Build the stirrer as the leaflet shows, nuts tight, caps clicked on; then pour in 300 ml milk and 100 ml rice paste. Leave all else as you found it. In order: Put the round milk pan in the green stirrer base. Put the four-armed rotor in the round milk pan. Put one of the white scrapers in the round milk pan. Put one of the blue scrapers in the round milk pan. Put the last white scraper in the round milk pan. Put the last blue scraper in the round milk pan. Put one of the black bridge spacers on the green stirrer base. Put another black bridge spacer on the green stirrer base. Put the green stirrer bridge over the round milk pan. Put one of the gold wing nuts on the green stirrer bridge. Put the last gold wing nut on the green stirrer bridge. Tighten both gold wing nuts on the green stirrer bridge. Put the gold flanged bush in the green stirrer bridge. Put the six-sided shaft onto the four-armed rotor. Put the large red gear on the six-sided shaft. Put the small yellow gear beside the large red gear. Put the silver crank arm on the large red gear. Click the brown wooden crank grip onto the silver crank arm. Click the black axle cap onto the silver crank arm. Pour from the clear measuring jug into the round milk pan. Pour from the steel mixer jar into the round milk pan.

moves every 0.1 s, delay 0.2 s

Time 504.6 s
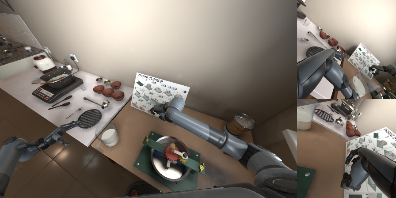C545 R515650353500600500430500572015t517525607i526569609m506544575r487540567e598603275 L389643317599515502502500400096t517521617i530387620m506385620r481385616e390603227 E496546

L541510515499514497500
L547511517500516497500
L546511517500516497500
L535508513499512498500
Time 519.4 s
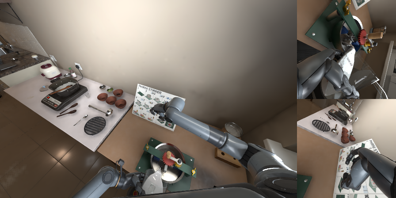C545 R515650353500600500430500572015t517525607i526569609m506544575r487540567e598603275 L502661256584493447466416458096t517515621i530387619m506390624r482394622e402607203 E496546

L500498501497500502500t501480504i500515505m499515502r499508502
L500498500496500502500i500515505m499515502r499508502
L500499500496500501500i500515505m499515502r499508502
L501499501497500501500i500515505m499515502r499508502
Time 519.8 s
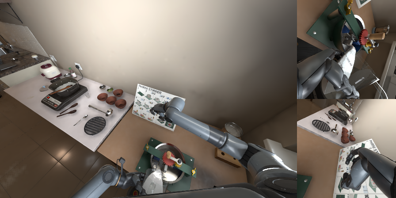C545 R515650353500600500430500572015t517525607i526569609m506544575r487540567e598603275 L502660256585492447469413463096t517515621i530387619m506390624r482394622e402607204 E496546

L501498501496500502500i500515504m499515502r499508502
L501498501496500502500i500515504m499515502r499508502
L500498500497500502500i500515504m499515502r499508502
L500498500497500501500t500480504i500515505m499515502r499508502
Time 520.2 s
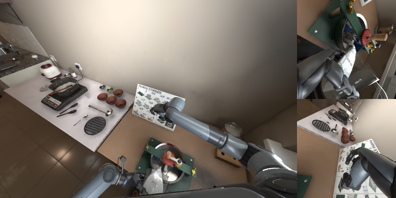C545 R515650353500600500430500572015t517525607i526569609m506544575r487540567e598603275 L502660257585492448471410467096t517515621i530387619m506390624r482394622e402608205 E496546

L501498500496500501500i500515505m499515502r499508502
L501498501496500502500i500515505m499515502r499508502
L500498501497500502500i500515505r499508502
L500498501497500501500i500515505r499508502
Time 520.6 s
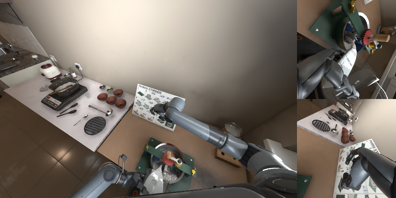C545 R515650353500600500430500572015t517525607i526569609m506544575r487540567e598603275 L502659257585491448473408472096t517515621i530387619m506390624r482394622e402608206 E496546

L501497501496500501500i500515505r499508502
L501497501496500502500i500515504m499515502r499508502
L501497501497500502500i500515504m499515502r499508502
L501497501497500501500i500515504m499515502r499508502
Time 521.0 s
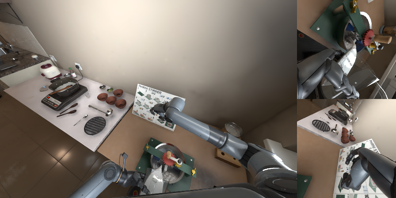C545 R515650353500600500430500572015t517525607i526569609m506544575r487540567e598603275 L502659257585491449475406476096t517515621i530387619m506390624r482394622e402609207 E496546

L501497500496500501500i500515505m499515502r499508502
L500498500496500502500i500515505m499515502r499508502
L500498501497500502500i500515505m499515502r499508502
L501498501498500501500i500515505r499508502
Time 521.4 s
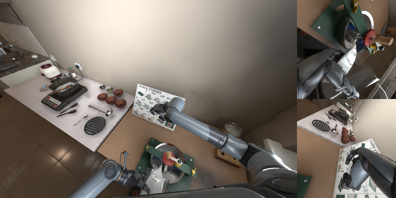C545 R515650353500600500430500572015t517525607i526569609m506544575r487540567e598603275 L502658258586490449477405481096t517515621i530387619m506390624r482394622e402609208 E496546

Li500515505r499508502
L500499500i500515504m499515502r499508502
Li500515504m499515502r499508502
Li500515504m499515502r499508502
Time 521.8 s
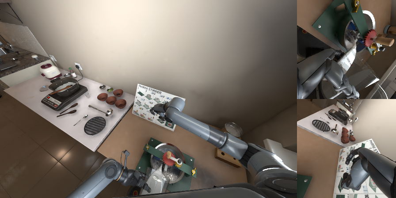C545 R515650353500600500430500572015t517525607i526569609m506544575r487540567e598603275 L503657258586490450479404483096t517515621i530387619m506390624r482394622e402609209 E496546

Li500515505r499508502
Li500515505m499515502r499508501
Li501515505m499515502r499508501
Li501515505r499508502
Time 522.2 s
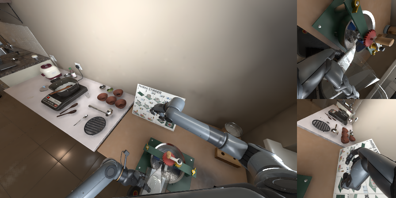C545 R515650353500600500430500572015t517525607i526569609m506544575r487540567e598603275 L503657258586490450479404483096t517515621i530387619m506390624r482395622e402609209 E496546

Li501515504r499508502
Li501515504r499508502
Li501515504r499508502
Li501515505r499508502
